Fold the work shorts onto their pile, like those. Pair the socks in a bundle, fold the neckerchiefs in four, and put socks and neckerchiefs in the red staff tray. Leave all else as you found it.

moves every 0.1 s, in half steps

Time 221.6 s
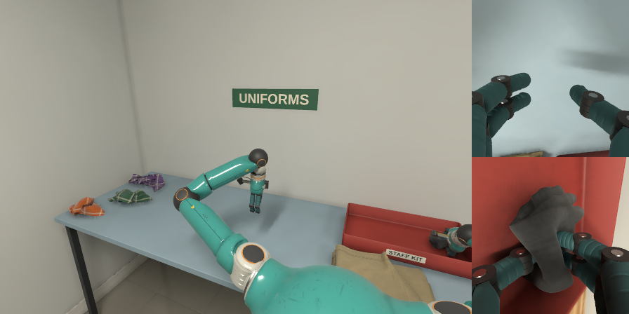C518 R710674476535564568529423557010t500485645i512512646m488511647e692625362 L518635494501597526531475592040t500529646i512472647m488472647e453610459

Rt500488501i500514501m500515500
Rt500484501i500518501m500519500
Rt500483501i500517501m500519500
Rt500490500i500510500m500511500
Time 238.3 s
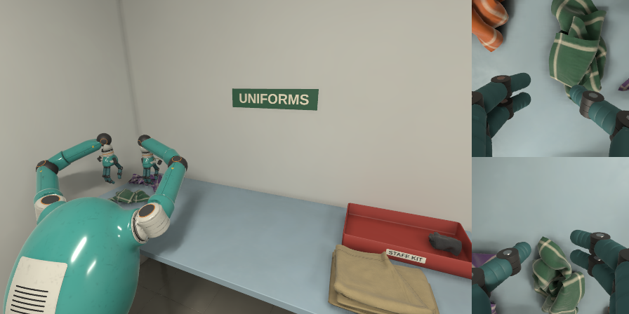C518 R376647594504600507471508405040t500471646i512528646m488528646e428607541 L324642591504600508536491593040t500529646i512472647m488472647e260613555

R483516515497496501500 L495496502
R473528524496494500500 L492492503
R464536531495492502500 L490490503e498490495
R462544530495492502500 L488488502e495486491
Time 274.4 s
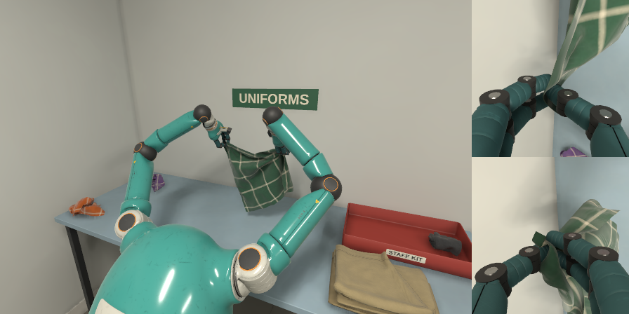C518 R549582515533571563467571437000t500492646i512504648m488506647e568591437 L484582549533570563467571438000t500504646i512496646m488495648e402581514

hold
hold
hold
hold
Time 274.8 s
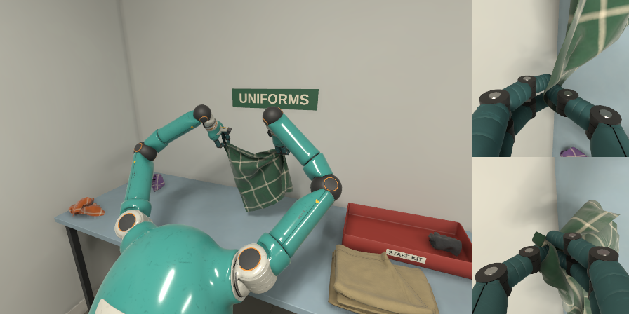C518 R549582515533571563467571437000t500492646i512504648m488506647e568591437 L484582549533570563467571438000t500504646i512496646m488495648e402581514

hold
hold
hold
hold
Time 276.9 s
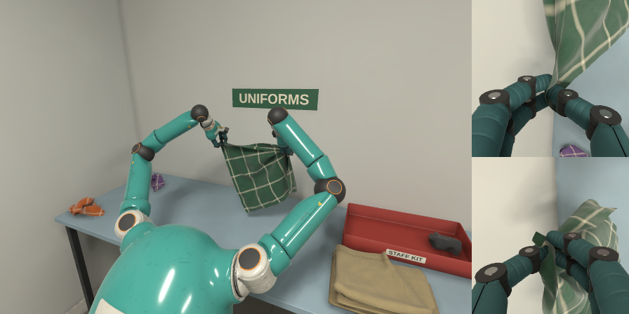C518 R553582514532571563468571437000t500492646i512504648m488506647e570592435 L481582551533570563468571437000t500504646i512496646m488495648e399582515

hold
hold
hold
hold
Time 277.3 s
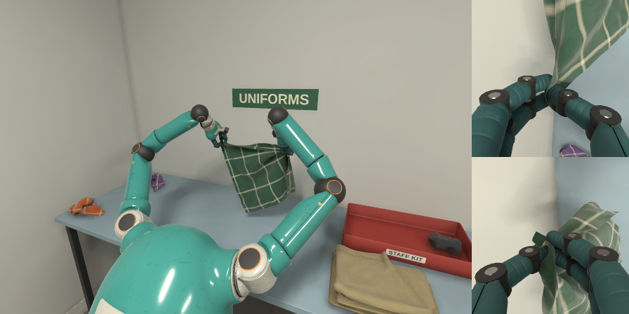C518 R553582514532571563468571437000t500492646i512504648m488506647e570592435 L481583551533570563468571437000t500504646i512496646m488495648e399582515

hold
hold
hold
hold
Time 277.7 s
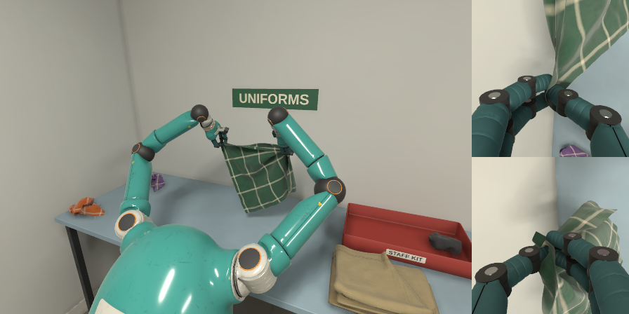C518 R553582514532571563468571437000t500492646i512504648m488506647e570592435 L481583551533570563468571437000t500504646i512496646m488495648e399582515

hold
hold
hold
hold
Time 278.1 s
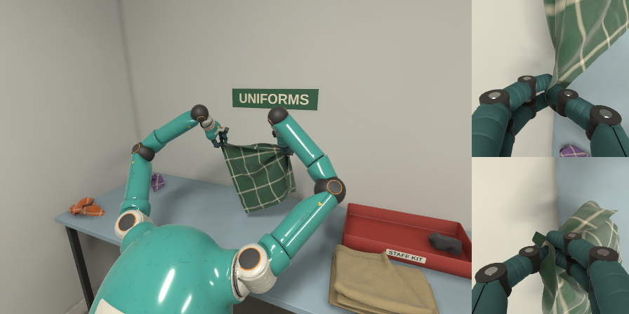C518 R553582514532571563468571437000t500492646i512504648m488506647e570592435 L481583551533570563468571437000t500504646i512496646m488495648e399582515

hold
hold
hold
R495510502505502504500 L500494504502502501500
R486520508512506509500 L502488507504504501500
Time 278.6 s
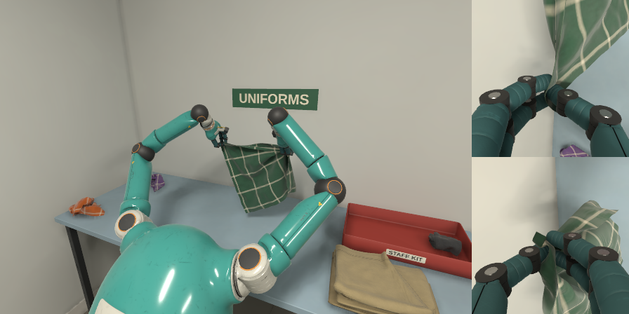C518 R553583514532570563467571437000t500492646i512504648m488506647e571592435 L481582551533570563468571438000t500504646i512496646m488495648e399582515

R480532512516508513500 L505480509507506503500
R473540515522510515500 L506474511511508504500
R467542517525510518500 L508472512511510504500
R467540519524510520500 L508474512511510504500e516504504
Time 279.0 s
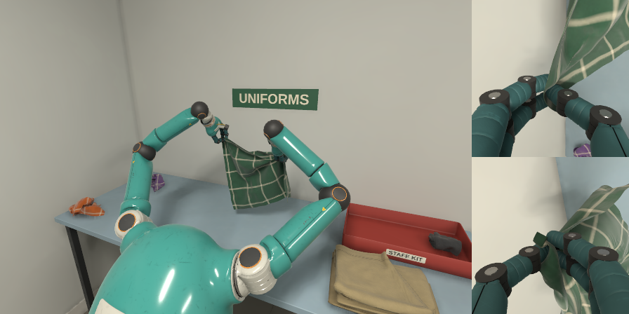C518 R547591517529563572455575452000t500493646i512504648m488506647e574599434 L482577554534567566462574445000t500504646i512496646m488495648e401581514

R467538519522510520500 L508474512511510504500e515506506
R467538519523510518500 L508476512511510504500
R465536518525510518500 L509474510511510504500
R464536520525510518500 L509476510511510504500
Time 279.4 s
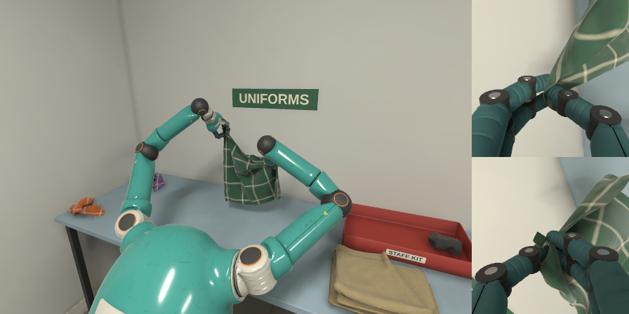C518 R540599522526553580441575470000t500493646i512504648m488506647e577605436 L484571556537563568455577454000t500504646i512496646m488495648e404581514

R463532522525512518500 L508476512513510505500
R461530521522510520500 L506476511514510503500
R462528520522508521500 L507478509512510503500
R463526522521506523500 L507478509511508504500e510502502
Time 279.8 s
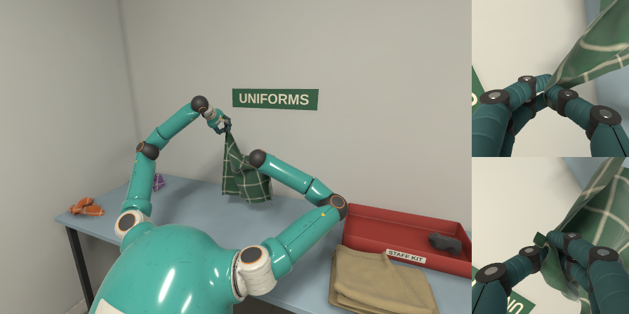C518 R531605526526543587429569487000t500493646i512504648m488506647e576611441 L486566558541558571450579465000t500504646i512496646m488495648e405580514

R463526524520502525500 L509478510511506504500e514504503
R461526523519502527500 L509480510511506504500e512504503
R459524523518502526500 L509478510512506503500
R461522523518502524500 L507480509512506503500
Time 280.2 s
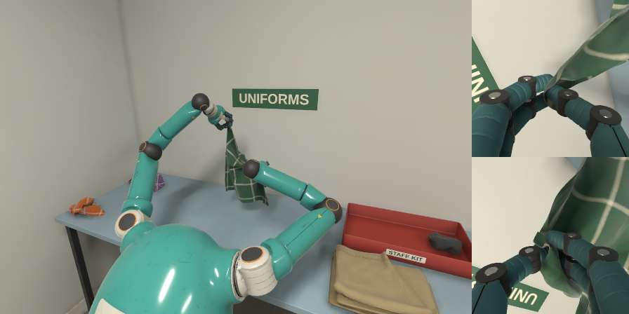C518 R523611531520534592416554498000t500493646i512504648m488506647e574617447 L488561561542553574446580474000t500504646i512496646m488495648e407580514

R460522525520502525500e485530526 L507480509511506504500
R458522524520500525500 L509480510509506504500
R457520526519500527500 L508480507510506502500
R457520526518502526500 L508480507512508503500
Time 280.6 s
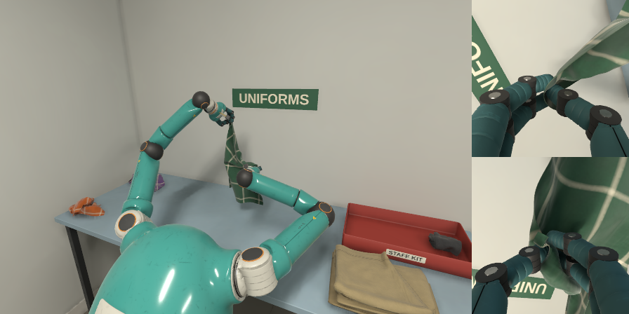C518 R514615537515524596407537505000t500493646i512504648m488506647e570625453 L489557563544548575443580482000t500504646i512496646m488495648e409580513

R455518527518502524500 L508482507511508504500
R455516527518502524500 L508482507511506504500
R460514525516502524500 L508484507512506503500
R466512521515500521500 L506488507510504502500
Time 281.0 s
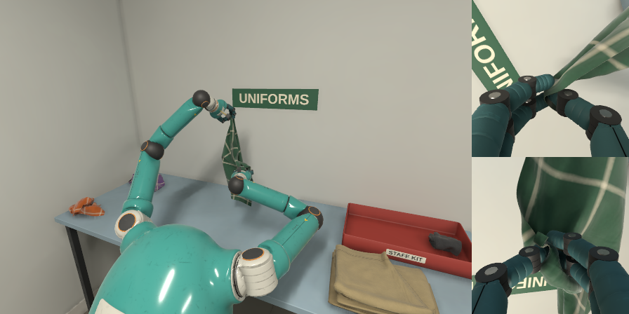C518 R504618543513514598402518510000t500493646i512504648m488506647e563633460 L491553564547543577440579492000t500504646i512496646m488495648e410579513

R472508517513500516500 L504490506506504502500
R480504512509500510500 L504492501504504501500
R491502505
L500500500
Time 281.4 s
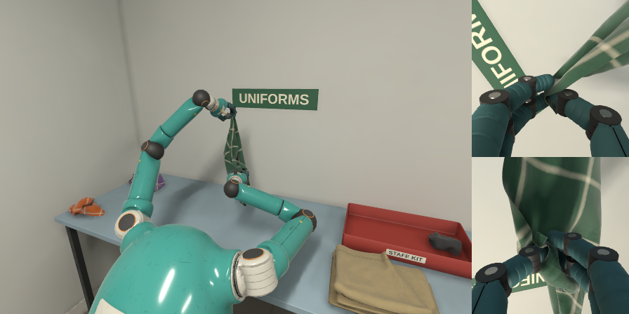C518 R500619545512509599401509511000t500493646i512504648m488506647e560638463 L492551565548541577439579496000t500504646i512496646m488495648e410579513

hold
hold
hold
hold
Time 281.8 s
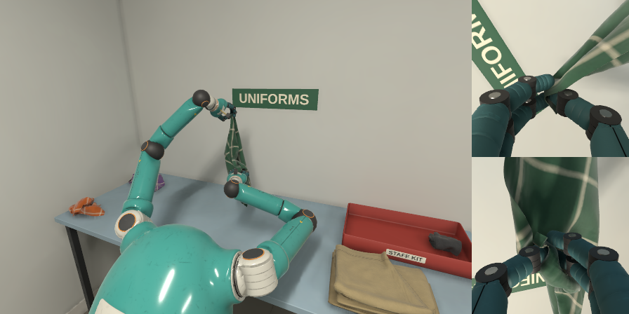C518 R500619545512509599401509511000t500493646i512504648m488506647e560638463 L492552565548541577439579496000t500504646i512496646m488495648e410579513

hold
hold
R500500500500502500500t500511494i500491495m500492496
Rt500495499i500507499m500507499
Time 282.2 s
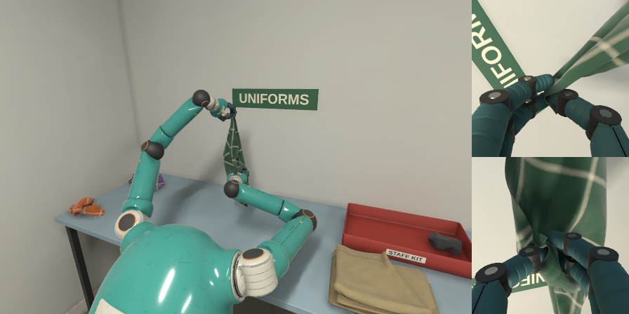C518 R500619545512509599401509511000t500493646i512504648m488506647e560638463 L492552565548541577439579496000t500504646i512496646m488495648e410579513

Rt500474500i500523500m500525500
Rt500470501i500529500m500532500
Rt500470500i500527500m500528500
Rt500484499i500520499m500517499
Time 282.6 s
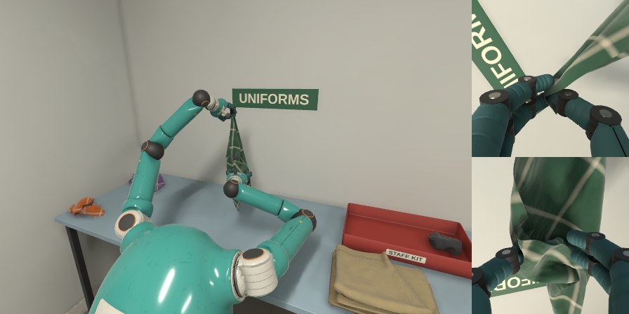C518 R500619545512509599401509512048t500466646i512529647m488533647e559638463 L492552565548541577439579496000t500504646i512496646m488495648e410579513

hold
hold
hold
hold
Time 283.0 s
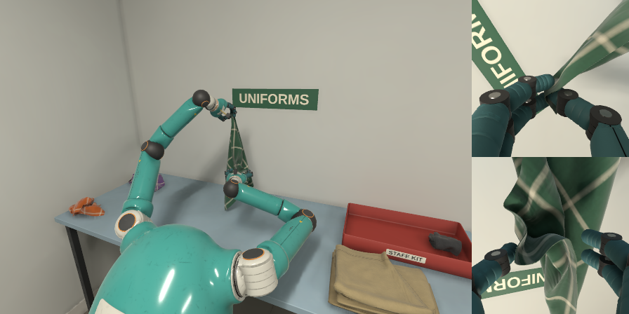C518 R500619545512509599401509512065t500458645i512540647m488540646e559638463 L492552565548541577439579496000t500504646i512496646m488495648e410579513

hold
hold
hold
hold
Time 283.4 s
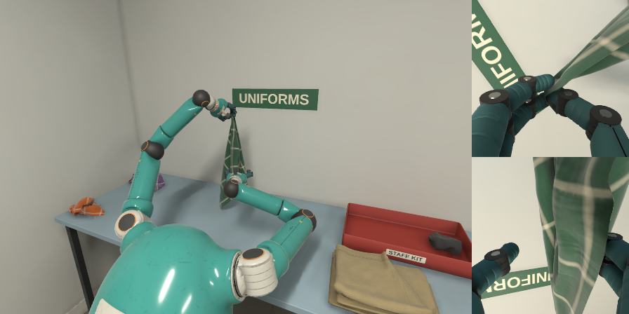C518 R500619545512509599401509512065t500458645i512540647m488541646e559638463 L492552565548541577439579496000t500504646i512496646m488495648e410579513

hold
hold
hold
hold
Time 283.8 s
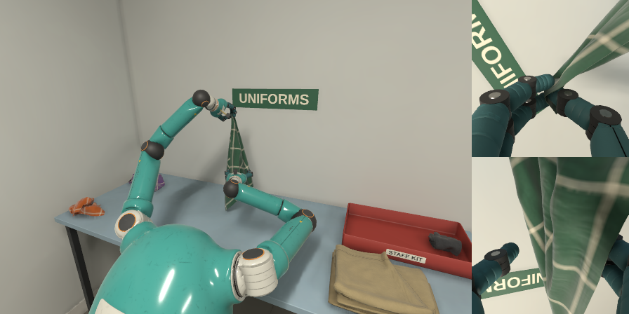C518 R500619545512509599401509512065t500458645i512540647m488541646e559638463 L492552565548541577439579496000t500504646i512496646m488495648e410579513

R500502496
R498506488501500503500
R498512478503500503500
R496516466503500503500
